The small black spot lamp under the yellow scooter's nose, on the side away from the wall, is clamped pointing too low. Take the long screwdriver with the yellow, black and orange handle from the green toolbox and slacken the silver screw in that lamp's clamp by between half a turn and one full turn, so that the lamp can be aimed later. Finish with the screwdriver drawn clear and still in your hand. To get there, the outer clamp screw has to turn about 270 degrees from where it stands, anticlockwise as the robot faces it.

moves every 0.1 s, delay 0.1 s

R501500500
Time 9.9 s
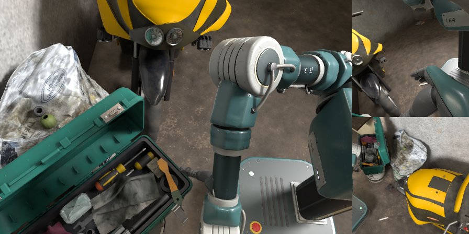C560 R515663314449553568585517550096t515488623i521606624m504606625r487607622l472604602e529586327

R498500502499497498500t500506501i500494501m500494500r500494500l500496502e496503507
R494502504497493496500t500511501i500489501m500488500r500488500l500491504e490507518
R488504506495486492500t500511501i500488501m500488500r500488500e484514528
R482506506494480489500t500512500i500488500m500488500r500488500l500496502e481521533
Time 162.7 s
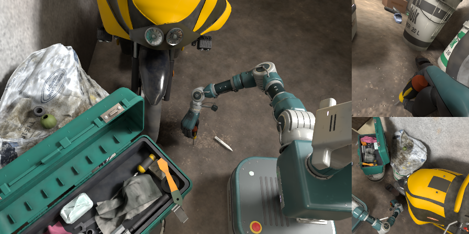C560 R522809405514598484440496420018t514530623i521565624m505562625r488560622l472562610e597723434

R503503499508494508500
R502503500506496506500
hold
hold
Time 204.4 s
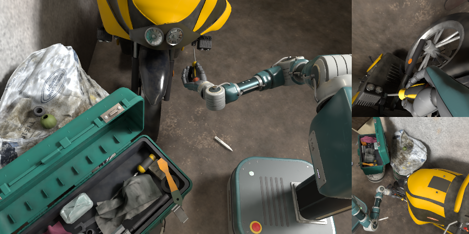C560 R518709432486483598451587508018t516529624i521564625m504558624r488558622l472560610e609690411

R500499500500500537500
R500499500499500537500
R500498500499500537500
R500498501500500536500e507507487
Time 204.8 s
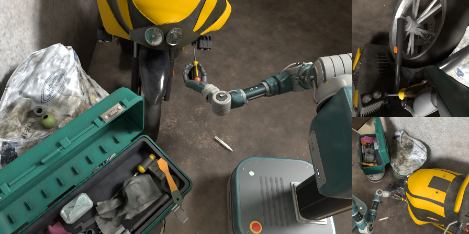C560 R518708432496480598415552507018t516529624i521564625m504558624r488558622l472560610e617693405

R500498501500500536500
R500498501500500537500
R500499500500500537500
R500499500500500537500e490510490
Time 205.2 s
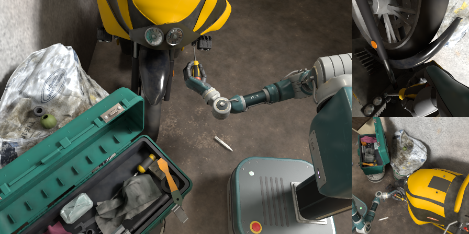C560 R518708433507483598400497507018t516529624i521564625m505558624r488558622l472560610e617698398

R500498501500500537500
R501498501500500538500
R501498501499500534500
R501499500499499526500
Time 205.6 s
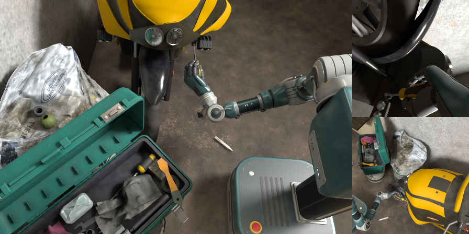C560 R519708433514488598411454507018t516529624i521564625m505558624r488558622l472560610e613701395

R501499500500500517500
hold
R500499500
hold
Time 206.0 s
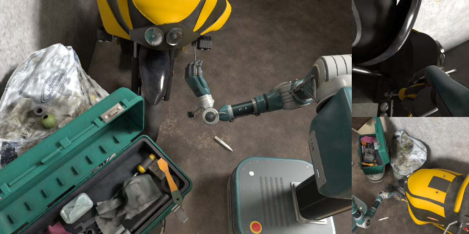C560 R519708434516493598427432507018t516529624i521564625m505558624r488558622l472560610e609703392

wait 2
R500500501
R500501502
R500500502
hold
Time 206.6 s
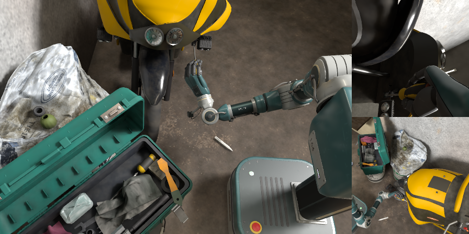C560 R519708434516493598426433507018t516529624i521564625m505558624r488558622l472560610e609703392

R500499500
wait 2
R500499500
R500499502t502533486m500494497
R500500504
R500500504
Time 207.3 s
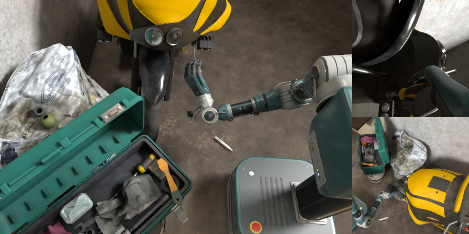C560 R519708435516493598426433507018t516529624i521564625m504558624r488558622l472560610e608703392

R500499504
R501499505
hold
R501499504
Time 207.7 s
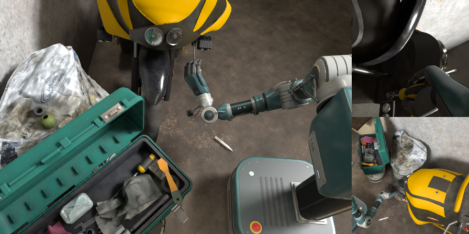C560 R518709436516493598426433507018t516529624i521564625m504558624r488558622l472560610e608702392

hold
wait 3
R501499504500500496500
R501499505500500489500
R501499505500500483500
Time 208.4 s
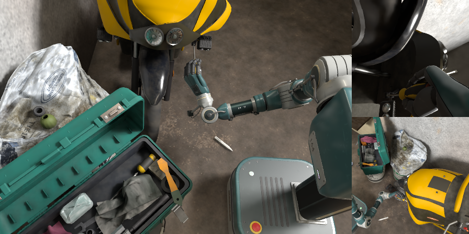C560 R518709436516492598424435507018t516529624i521564625m504558624r488558622l472560610e609702393

R501499505500500480500
R502500505500500480500
R502499505501500480500
R502499505501500479500
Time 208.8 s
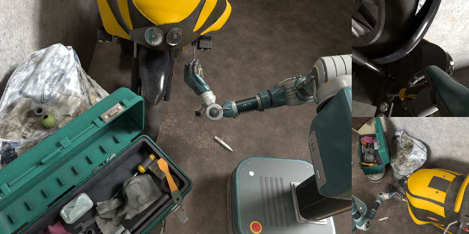C560 R518709436512487598408461506017t516529624i521564625m504558624r488558622l472560610e614700396

R501499505500500479500
R501499506500500480500
R501499506500500480500
R502500505501500479500
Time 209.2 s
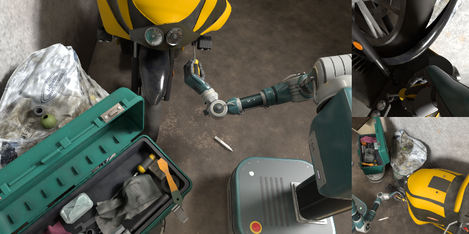C560 R518709436508484598401488506017t516529624i521564625m504558623r488558622l472560610e617698398

R502499505501500479500
R502499505500500480500
R502499505500500480500
R502499505500500479500
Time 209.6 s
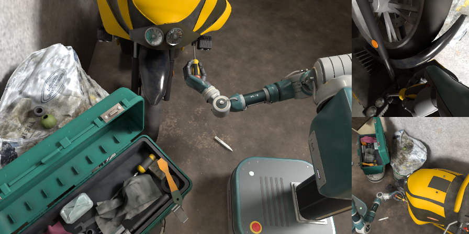C560 R518709436503481598401515506017t516529624i521564625m504558623r488558622l472560610e619695401

R501499505501500479500
R501499505501500480500
R501499505500500480500
R501498505500501479500
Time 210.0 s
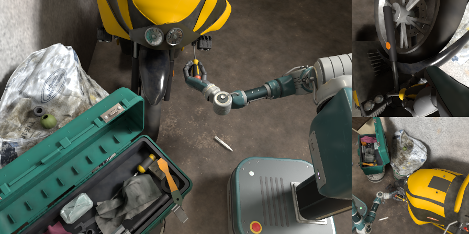C560 R518709436498480598408539506018t516529624i521564625m504558623r488558622l472560610e619694403

R501498505500501479500
R502499505500500479500
R502499505500500480500
R501499505501500480500
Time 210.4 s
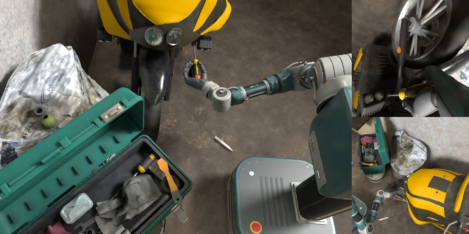C560 R519709436492481598423563506017t516529624i521564625m504558623r488558622l472560610e617692406

R501498505501500479500
R501498505500500479500
R501498505500501479500
R501498505500501480500
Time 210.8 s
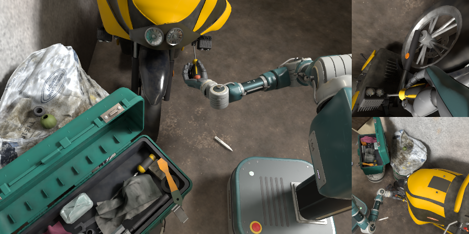C560 R519709436487483598446584507017t516529624i521564625m504558623r488558622l472560610e612690410

R501498505501500480500
R501498505500500479500
R501498505500500479500
R501498505500500484500
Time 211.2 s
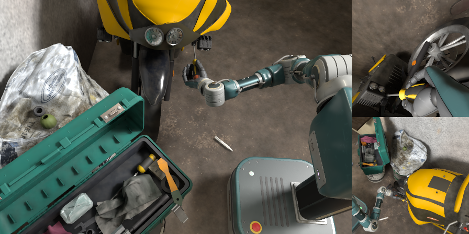C560 R519709436483486597468594508017t516529624i521564625m504558623r488558622l472560610e608689412

R501498505501500491500
hold
hold
R500499505500501500500
